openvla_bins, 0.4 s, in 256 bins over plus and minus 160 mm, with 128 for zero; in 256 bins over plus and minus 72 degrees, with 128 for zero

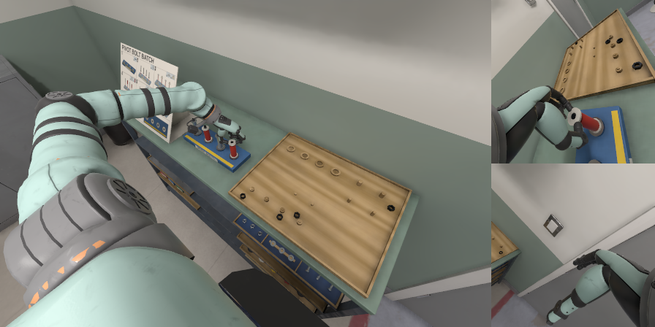R 510 48 21, 5 63 77, 64 -61 46, 81, tips 13 -10 103, 18 89 104, 3 90 105. L -45 -69 700, 6 63 78, -100 1 7, 12, tips 14 -21 90, 14 -56 91, 5 -35 56. Base. Head 40 47. Camera 582, -6 -63 -77

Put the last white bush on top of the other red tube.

128 128 128 128 128 128 255 128 128 128 128 128 128 128 128 128 128 128 128 128 128 128 50 128 131 128 128 124 128 128 128 129 128 128 128 128 128
